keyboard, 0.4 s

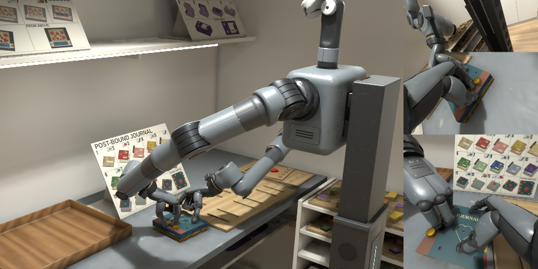R -36 760 1618, -37 85 -37, -66 4 75, 55, tips 19 -3 123, 28 93 125, 6 44 74, -13 41 65. L -93 758 1549, 5 100 1, -93 6 -36, 8, tips 20 -36 122, 25 -58 123, 6 -63 123, -13 -41 58. Base. Camera 806, 1 27 96, 100 -3 0

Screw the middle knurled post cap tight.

R> x3 L> d1 r1 q33 thumb 4 15 5 index 0 -1 -1 middle 0 -8 2 ring 0 1 1
